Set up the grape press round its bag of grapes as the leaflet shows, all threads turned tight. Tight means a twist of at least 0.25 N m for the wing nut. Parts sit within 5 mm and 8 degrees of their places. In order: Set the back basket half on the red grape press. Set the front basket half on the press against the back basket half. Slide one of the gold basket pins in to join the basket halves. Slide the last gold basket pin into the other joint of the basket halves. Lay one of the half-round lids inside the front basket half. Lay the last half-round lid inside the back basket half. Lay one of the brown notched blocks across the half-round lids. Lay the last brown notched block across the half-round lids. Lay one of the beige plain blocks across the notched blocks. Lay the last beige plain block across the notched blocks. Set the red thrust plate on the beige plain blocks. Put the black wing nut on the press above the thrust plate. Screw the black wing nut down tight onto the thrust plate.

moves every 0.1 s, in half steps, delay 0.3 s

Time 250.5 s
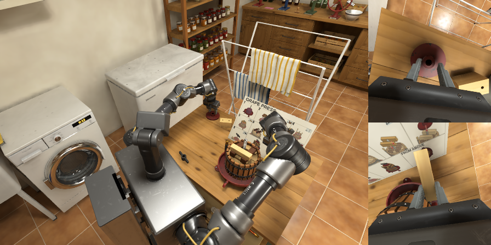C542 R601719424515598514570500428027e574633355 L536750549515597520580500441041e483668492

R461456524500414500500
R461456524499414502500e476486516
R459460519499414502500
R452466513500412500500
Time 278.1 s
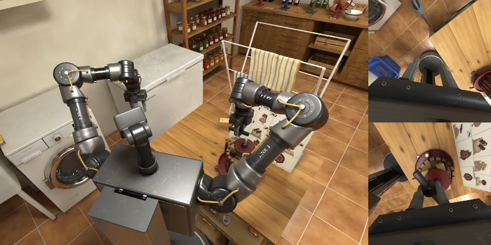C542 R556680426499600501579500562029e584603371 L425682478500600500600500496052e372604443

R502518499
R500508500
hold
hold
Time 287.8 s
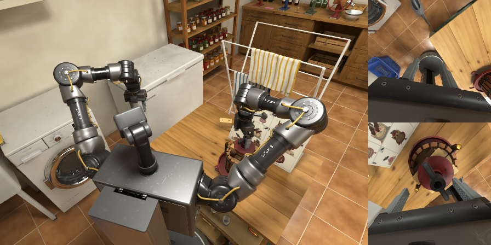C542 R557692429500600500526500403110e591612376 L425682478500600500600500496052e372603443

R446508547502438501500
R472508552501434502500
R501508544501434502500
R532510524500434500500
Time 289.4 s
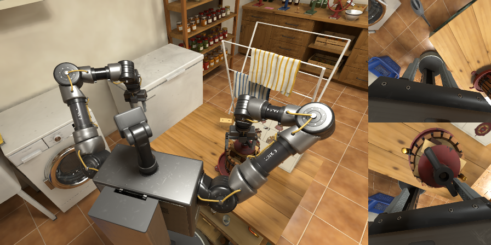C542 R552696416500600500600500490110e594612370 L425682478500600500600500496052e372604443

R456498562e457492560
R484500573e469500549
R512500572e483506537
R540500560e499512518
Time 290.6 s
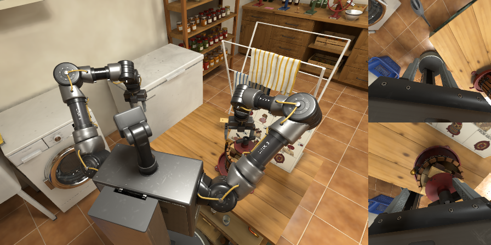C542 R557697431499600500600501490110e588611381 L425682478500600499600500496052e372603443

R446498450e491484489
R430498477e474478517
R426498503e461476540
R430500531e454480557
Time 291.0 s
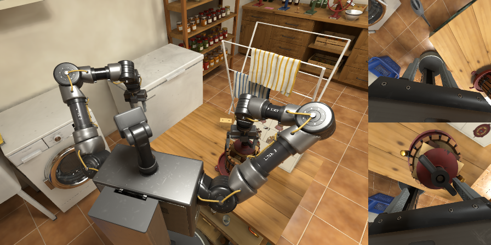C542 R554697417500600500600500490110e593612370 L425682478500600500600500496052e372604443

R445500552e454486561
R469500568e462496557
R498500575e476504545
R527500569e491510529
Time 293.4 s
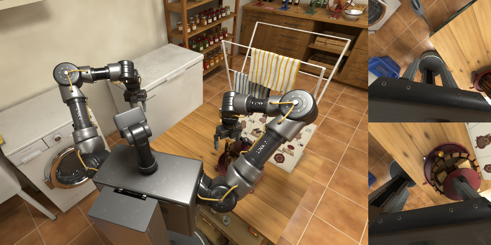C542 R543696424499600499585501552109e585608380 L425682478500600500600500496052e372603443

R586500449500438500500e550524425
R559500451500452500500
R532500464501468498500
R515500477499482498500
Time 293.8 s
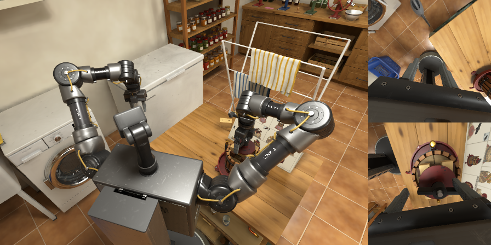C542 R562696419499600500552501585110e596613367 L425682478500600500600500496052e372603443

R507500492499490498500
R497500510
R490500526500500500500
R485500537
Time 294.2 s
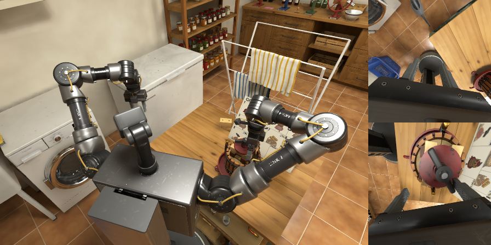C542 R567696413500600500537500593110e599615361 L425682478500600500600500496052e372603443

R484500541
R485500537
R489498530
R493500515
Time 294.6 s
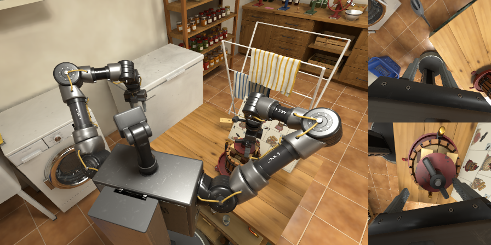C542 R564697420500600499537501593110e596614368 L425682478500600500600500496052e372603443

hold
hold
hold
hold
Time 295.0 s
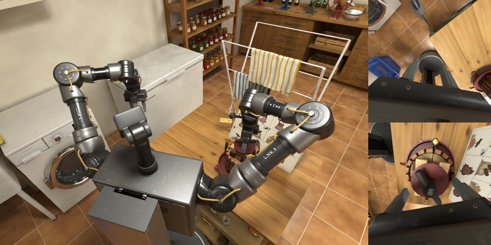C542 R563697424500600499537501593110e594613372 L425682478500600500600500496052e372603443

R500500500500500500460
R500500500500500500460
R500500500500500500460
R500498500500500500460
R500498500500500500460
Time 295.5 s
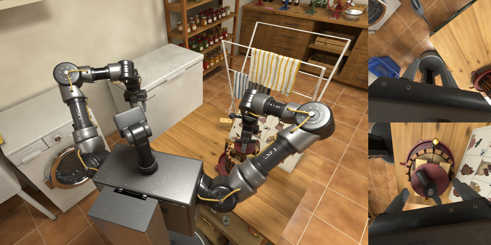C542 R563697424500600500537500593099e594613372 L425682478500600500600500496052e372603443

R500500500500500500460
R500500500500500500460
R501500498500500500466
hold
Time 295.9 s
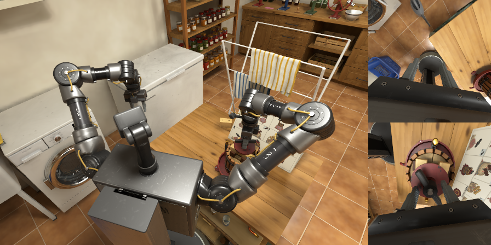C542 R563696424500600500537500593048e594613372 L425682478500600500600500496052e372603443

hold
R499500498500506500500
R498498499500526500500
R496496499500542500500e494494500
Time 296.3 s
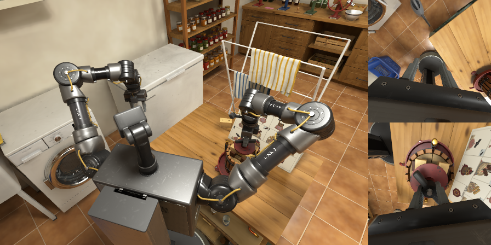C542 R563696424500600500537500593029e594613371 L425682478500600500600500496052e372603443

R496496499500540500500
R496496499500532500500
R496496499500528500500
R496496499500526500500
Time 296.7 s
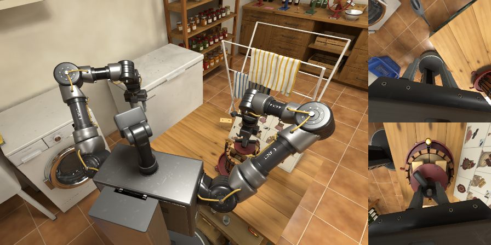C542 R563696424500600500555500584029e594613372 L425682478500600500600500496052e372603443

R496496499500524500500
R496496499500520500500
R496496499500518500500
R496496499500518500500
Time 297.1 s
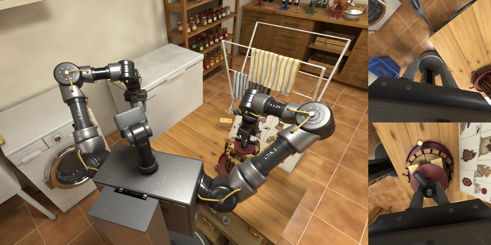C542 R563697424500600500572500570029e594613372 L425682478500600500600500496052e372603443

R496496499500520500500
R496496499500520500500
R496496499500520500500
R496496499500518500500
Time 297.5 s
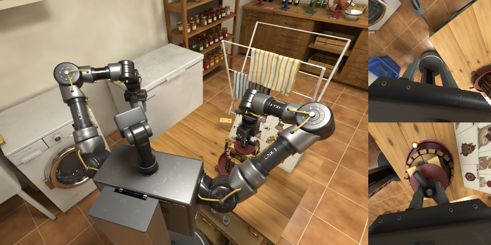C542 R563697424500600500581500559029e594614372 L425682478500600500600500496052e372603443

R496496499500518500500
R496496499500520500500
R496496499500520500500e492492500
R496496499500518500500
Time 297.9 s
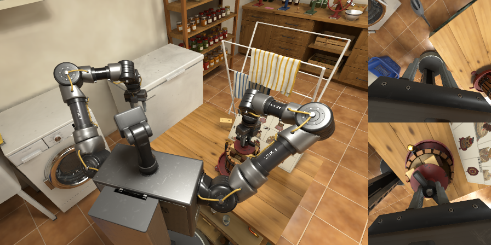C542 R563697424500600500587500549029e595614372 L425682478500600500600500496052e372603443

R496496499500514500500
R498496499500512500500
R498498499500498500500
hold
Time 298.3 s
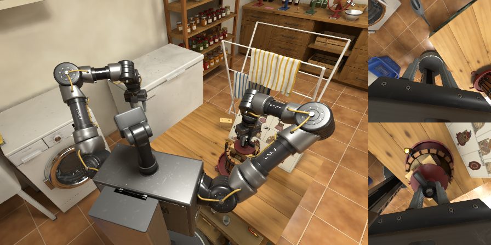C542 R563697424500600500592500538029e594613372 L425682478500600500600500496052e372603443

hold
hold
hold
R498498499500502500500
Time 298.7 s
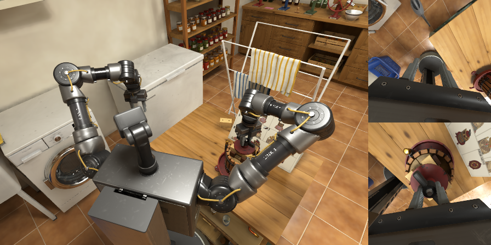C542 R563697424500600500593500538029e594614372 L425682478500600500600500496052e372603443

R498498499500506500500
R498498499500508500500
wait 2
R498498499500504500523
hold
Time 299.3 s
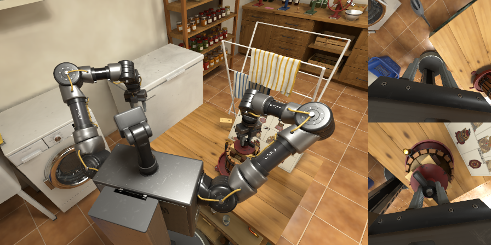C542 R563697424500600500593500536029e594614372 L425682478500600500600500496052e372603443

R498500499500502500500
hold
R502498501
R502482499
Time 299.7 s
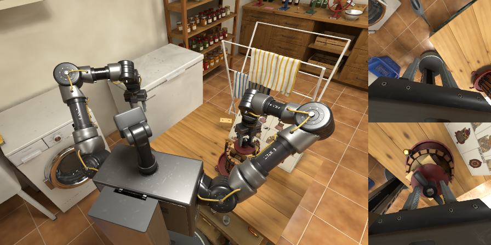C542 R562696424500600500594500535052e594614372 L425682478500600500600500496052e372603443

R498466501
R488452519
R478444539
R466434565
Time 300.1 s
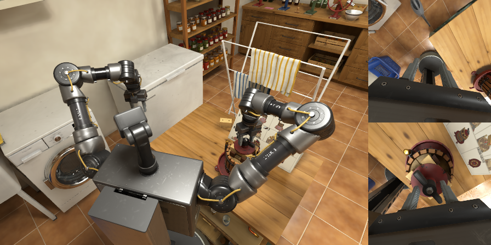C542 R563694424500600500594500534052e594613371 L425682478500600500600500496052e372603443

R455430580e419452555
R451432586
R456438579
R468456557e428472539
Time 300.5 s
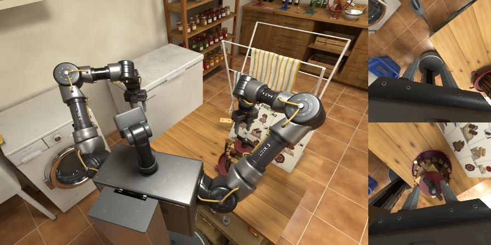C542 R557682434500600500594500534052e586607376 L425682478500600500600500496052e372603443

R483474535e447476517
R493486517e469484507
R498492508
hold
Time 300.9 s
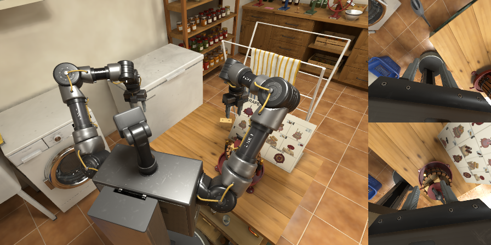C542 R549670449500600500594500535052e566598387 L424682478500600500600500496052e372604443

hold
hold
hold
hold
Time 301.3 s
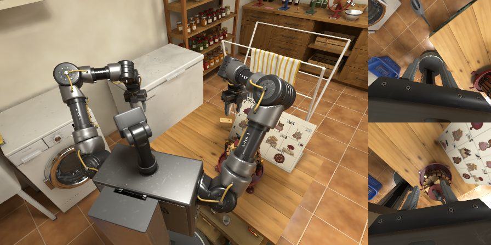C542 R549669450500600500594500535052e564597387 L425682478500600500600500496052e372603443

hold
hold
hold
hold
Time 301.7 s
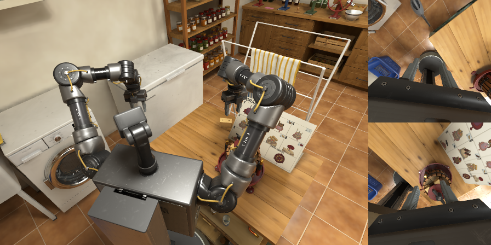C542 R549669450500600500594500535052e564597387 L425682478500600500600500496052e372603443

hold
hold
hold
hold
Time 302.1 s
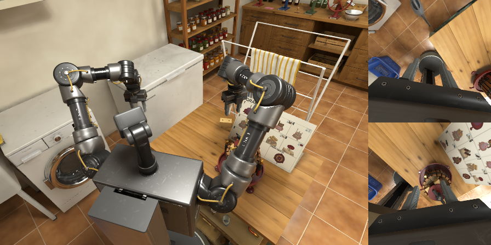C542 R549669450500600500594500535052e564597387 L425682478500600500600500496052e372603443

done
